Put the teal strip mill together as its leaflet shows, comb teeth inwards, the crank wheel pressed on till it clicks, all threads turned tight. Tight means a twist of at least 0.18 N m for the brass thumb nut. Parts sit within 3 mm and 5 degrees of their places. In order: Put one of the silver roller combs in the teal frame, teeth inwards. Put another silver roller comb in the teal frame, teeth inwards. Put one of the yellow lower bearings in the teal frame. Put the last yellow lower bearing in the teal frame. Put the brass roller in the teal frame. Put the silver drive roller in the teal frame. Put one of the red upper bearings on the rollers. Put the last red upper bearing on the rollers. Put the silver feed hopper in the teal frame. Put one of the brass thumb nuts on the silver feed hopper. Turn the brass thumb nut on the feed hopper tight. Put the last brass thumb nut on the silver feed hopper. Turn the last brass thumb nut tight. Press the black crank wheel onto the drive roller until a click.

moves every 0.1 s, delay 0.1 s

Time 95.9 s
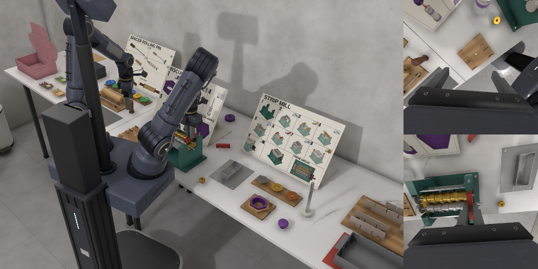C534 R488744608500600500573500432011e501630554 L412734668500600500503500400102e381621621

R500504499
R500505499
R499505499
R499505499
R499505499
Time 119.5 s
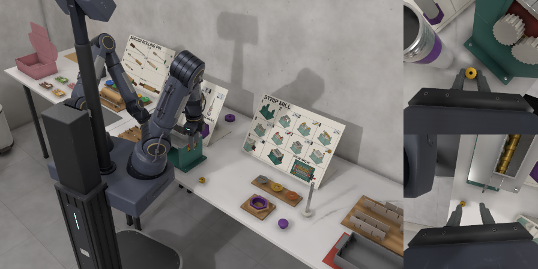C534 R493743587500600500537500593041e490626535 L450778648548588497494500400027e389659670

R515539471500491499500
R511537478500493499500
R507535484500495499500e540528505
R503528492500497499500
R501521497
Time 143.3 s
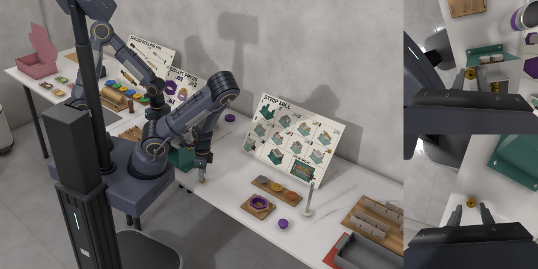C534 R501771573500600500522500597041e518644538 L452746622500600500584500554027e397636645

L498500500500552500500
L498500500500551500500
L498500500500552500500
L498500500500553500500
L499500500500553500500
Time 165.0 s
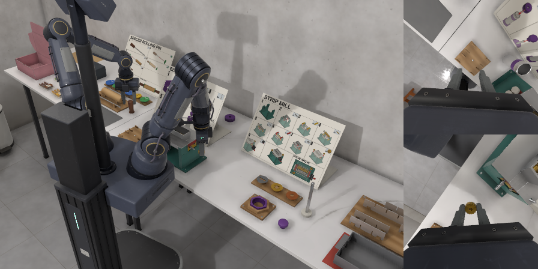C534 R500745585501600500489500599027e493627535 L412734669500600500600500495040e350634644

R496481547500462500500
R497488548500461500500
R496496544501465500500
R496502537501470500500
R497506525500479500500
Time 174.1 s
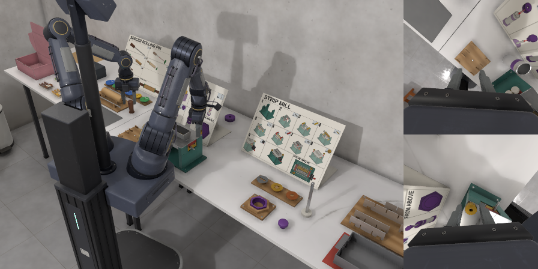C534 R498746619500600500492500400040e488627571 L412734669501600500600499495040e350633644

R499500499500447500500
R500499499500449500500
R500499499500448500500
R500499499500449500500
R500500499500448500500
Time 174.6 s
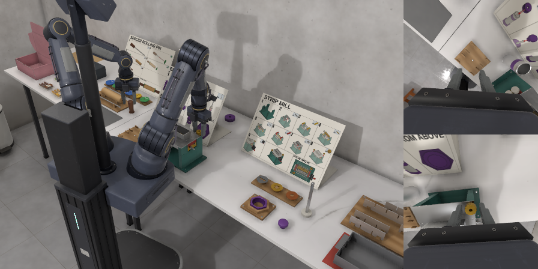C534 R498746619500600500579500438040e494629568 L412734669501600500600499495040e350633644

R499500499500448500500
R499500499500448500500
R500499499500449500500
R500499499500448500500
R500500499500448500500
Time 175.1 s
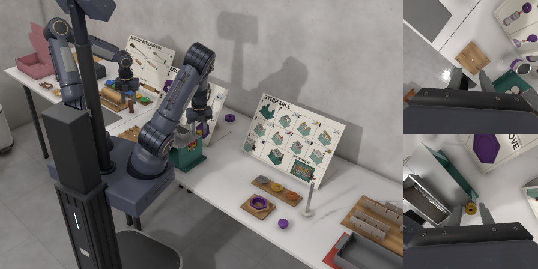C534 R498746619500600500595500531040e499631565 L412734669501600500600499495040e350633644

R500500500500448500500
R500499500500448499500
R499499499500449500500
R499500499500449500500
R500500499500449500500
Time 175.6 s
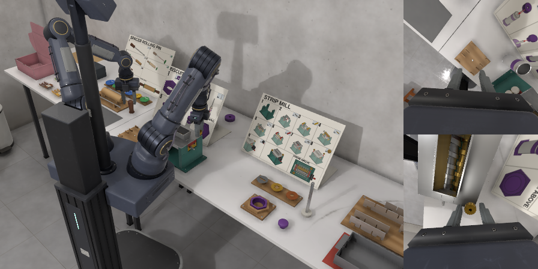C534 R498746619500600500525500597040e504633563 L412734669501600500600499495040e350633644

R500500499500448500500
R500499500500449500500
R499499499500448500500
R499500499500448500500e514510494
R499500499500447500500
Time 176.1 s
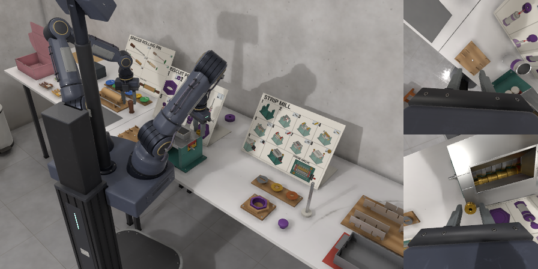C534 R498746619500600500433500575040e509636561 L412734669501600500600499495040e350633644

R500499499500449500500
R499499499500461500500
R499500499500481500500
hold
hold
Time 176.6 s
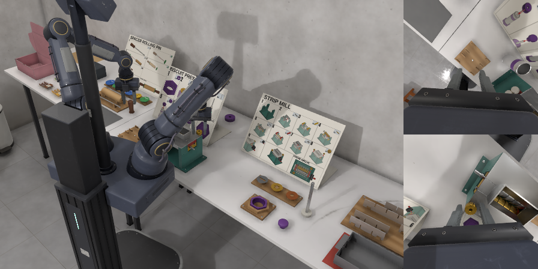C534 R498746619500600500400500507040e514640559 L412734669501600500600499495040e350633644

R500499500501501500460
hold
R499499499500500500500
hold
hold
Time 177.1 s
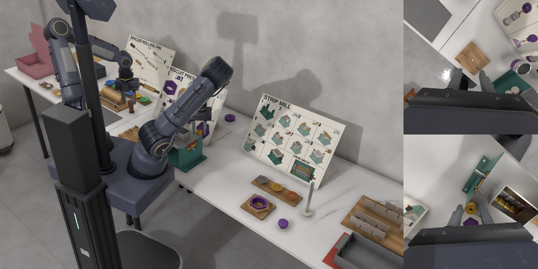C534 R498746619500600500400500507031e514640559 L412734669500600500600500495040e350633644

hold
hold
hold
R500500499500511500500
R500500499500524500500
R500500499500537500500e496497503
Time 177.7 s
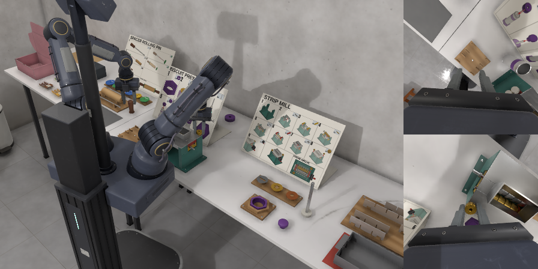C534 R498746619500600500402500519027e513640559 L412734669500600500600499495040e350633644

R500500499500547500500
R500500499500551500500
R499500499500552500500
R499500499500552500500
R499500499500552500500
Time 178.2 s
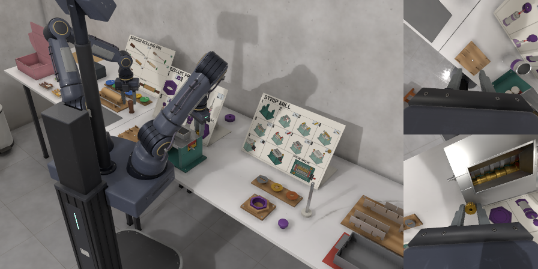C534 R498746619500600500454500589027e509637561 L412734669500600500600500495040e350633644

R499500499500552500500
R499500500500552500500
R499500500500552500500
R499500500501551500500
R499500500501552500500
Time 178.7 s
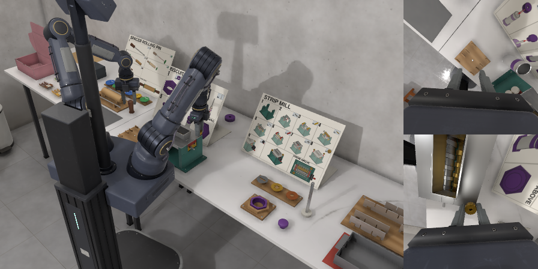C534 R498746619500600500549500587027e504633563 L412734669500600500600500495040e350633644

R499500500500552500500
R500500500500552500500
R500500500501551500500
R500500500500551500500
R500500500500552500500
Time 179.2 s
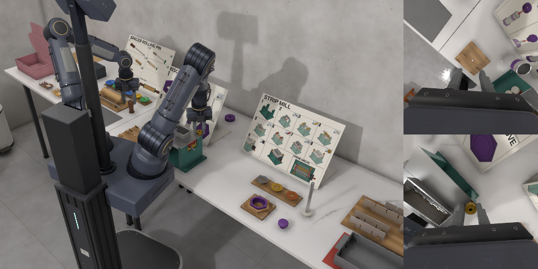C534 R498746619500600500600500507027e499631565 L412734669500600500600500495040e350633644

R500500500500552499500
R500500500500552499500e493497504
R500500500501553500500
R500500500501553500500
R500500500500551499500
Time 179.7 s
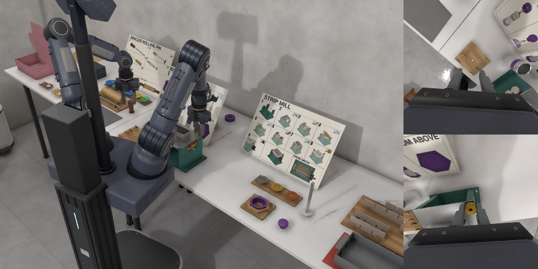C534 R498746619499600500560500420027e494629568 L412734669500600500600500495040e350633644

R500500500500552499500
R500500500501552500500
R500500500500551500500
R500500500500552500500
R500500499500551499500
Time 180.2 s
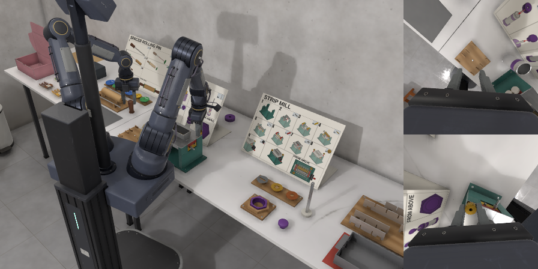C534 R498746619500600500466500406027e488627571 L412734669500600500600500495040e350633644

R500500499500552499500
R500500499500551500500
R500500499500551500500
R500500499500552499500
R500500499500551499500
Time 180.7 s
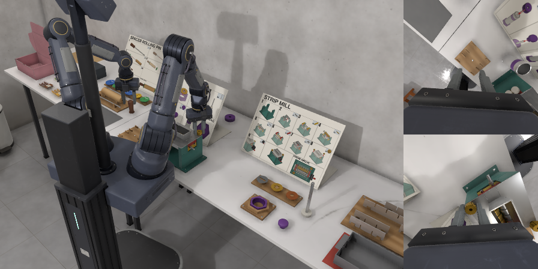C534 R498747619500600500403500477027e480626575 L412734669500600500600500495040e350633644

R500500499500548500500e473500516
R500500499500530499500
hold
R500500499500501500500
hold
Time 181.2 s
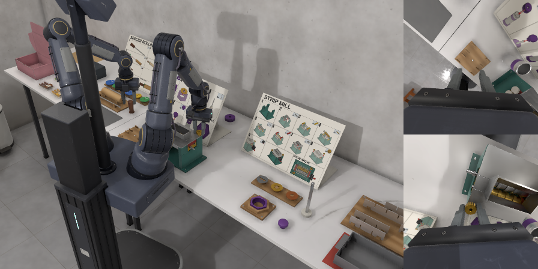C534 R498747619500600500406500533027e471625581 L412734669500600500600499495040e350633644

hold
hold
hold
R500500499500500500513
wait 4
R499499499
R499499499500494500500e498500501
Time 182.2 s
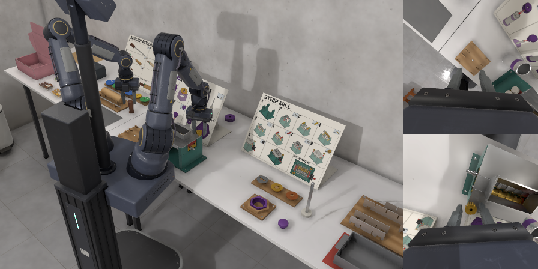C534 R498747619500600500406500533040e471626581 L412734669501600500600499495040e350633644

R500499499500483500500e498500502
R500500499500470500500
R500500499500458500500
R500499499500451500500
R500499499501449500500
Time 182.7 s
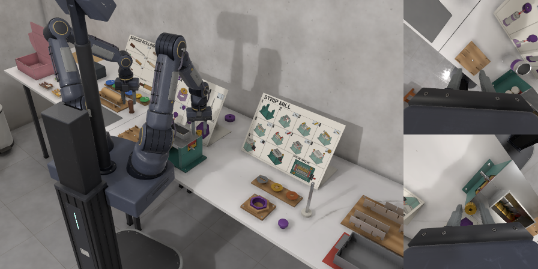C534 R498747619500600500402500481040e473625580 L412734669501600500600499495040e350633644

R499500499500448500500
R499499499500447500500
R500499499500449500500
R500499498500449500500
R500500499500448500500
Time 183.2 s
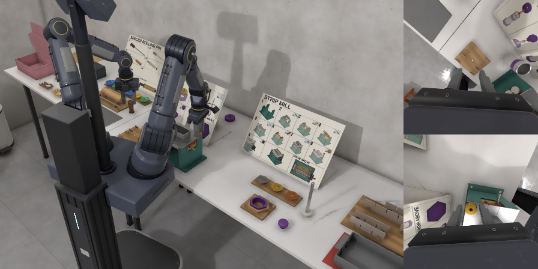C534 R498747619501600500462500408040e482626574 L412734669501600500600499495040e350633644

R500500499500448500500
R500499499500448500500
R499499499500448500500
R499500499500448500500
R500500499499449500500
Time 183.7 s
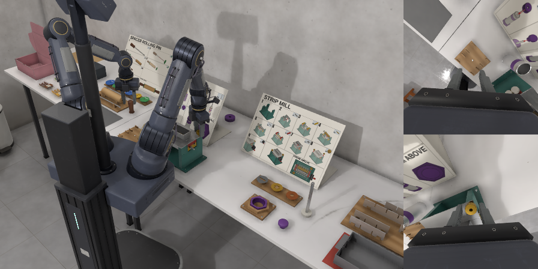C534 R498747619500600501557500418040e489627570 L412734669501600500600499495040e350633644

R500499499499448500500
R500499499500449500500
R500499499500448500500
R500500499500447500500
R500500499500448500500
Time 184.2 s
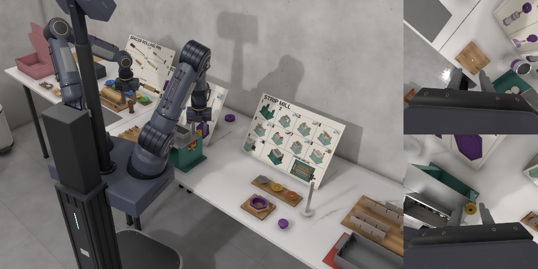C534 R498746619500600500600500502040e495629568 L412734669501600500600499495040e350633644

R500500499500448500500
R499499499500448500500
R499499499500448500500
R500499499500448500500
R500500500500449500500
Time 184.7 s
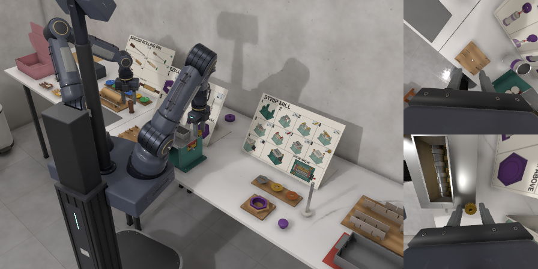C534 R498746619500600500553500585040e500631565 L412734669501600500600499495040e350633644

R500500500500449500500
R499500499500448500500
R499499499500448500500
R500499499500448500500
R500500499500448500500
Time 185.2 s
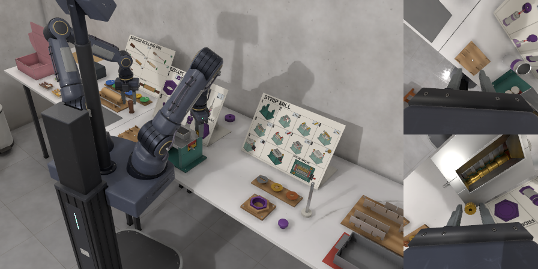C534 R498746619500600500458500591040e505634563 L412734669501600500600499495040e350633644

R499500499500449500500e513509495
R499499499500448500500
R500499499500449500500
R500500499500459500500
R499500500501481500500
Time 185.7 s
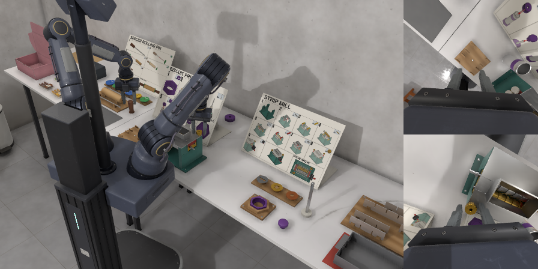C534 R498746619500600500401501517040e511638560 L412734669501600500600499495040e350633644

hold
hold
R500499499500501500460
hold
hold
hold
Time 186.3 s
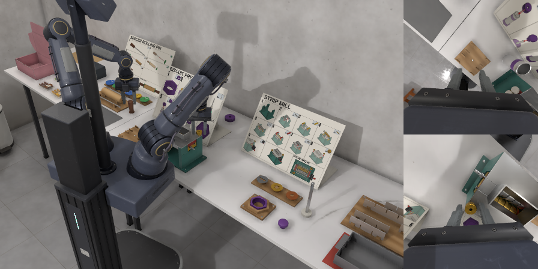C534 R498747619500600500400500508040e512639560 L412734669500600500600500495040e350633644

hold
hold
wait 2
R500500499500511500500
R500500499500524500500
R500500499500537500500
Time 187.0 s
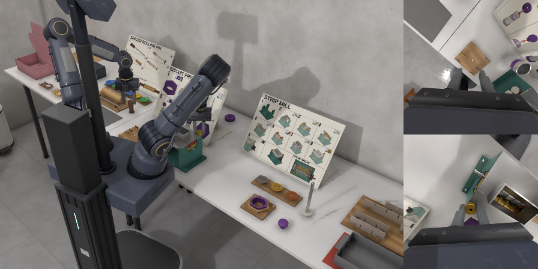C534 R498747619500600500401500514026e511639560 L412734669500600500600499495040e350633644

R500500499500546500500
R500500499500550500500
R500500499500552500500
R499500499500552500500
R499500499500551500500
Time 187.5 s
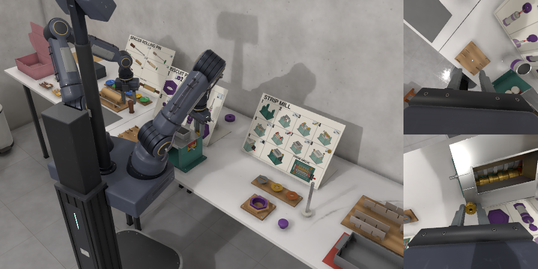C534 R498747619500600500446500584026e507635562 L412734669500600500600500495040e350633644

R499500499500552500500
R499500499500551500500
R499500499500552500500
R499500500500552500500
R499500500500551500500
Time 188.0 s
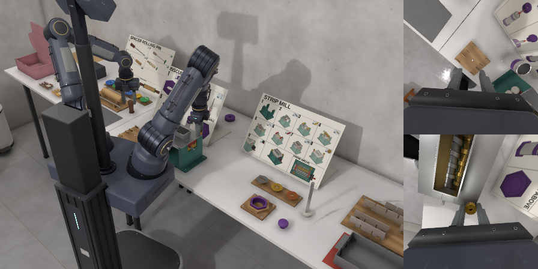C534 R498747619500600500541500591026e502632564 L412734669500600500600500495040e350633644

R499500500500552500500e495497503
R499500500500552500500
R499500500500551500500
R500500500500551500500
R500500500500552500500
